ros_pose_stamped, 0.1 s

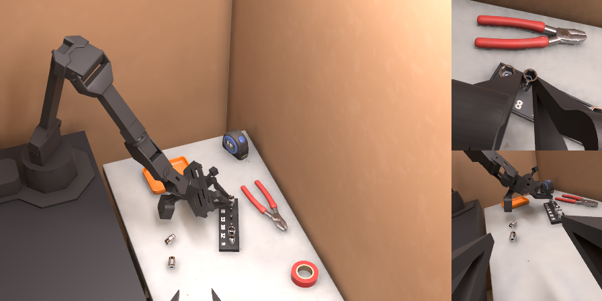R 261 -40 916, 34 94 -10, 94 -33 7, 66. L 439 237 847, 75 -10 -65, -13 -99 0, 11. Camera -40 -870 2215, 28 65 -70, 93 -36 3
right_pose: {position: {x: 0.2609, y: -0.0404, z: 0.9162}, orientation: {x: -0.594, y: -0.446, z: -0.561, w: 0.366}}
right_gripper: {position: 0.0660}
left_pose: {position: {x: 0.4392, y: 0.2368, z: 0.8465}, orientation: {x: 0.908, y: -0.060, z: 0.415, w: 0.027}}
left_gripper: {position: 0.0112}

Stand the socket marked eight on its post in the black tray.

right_pose: {position: {x: 0.2608, y: -0.0403, z: 0.9162}, orientation: {x: -0.593, y: -0.446, z: -0.561, w: 0.366}}
left_pose: {position: {x: 0.4377, y: 0.2356, z: 0.8403}, orientation: {x: 0.909, y: -0.062, z: 0.411, w: 0.024}}
left_gripper: {position: 0.0012}
